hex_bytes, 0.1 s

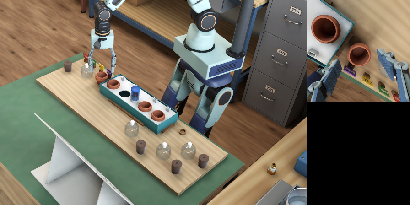R -136 1126 1604, 0 100 0, -100 0 -10, 80. Base. Camera 1230, 5 63 77, 100 -9 0

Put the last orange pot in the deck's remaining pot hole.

7FE80180F8008008006CB800800800
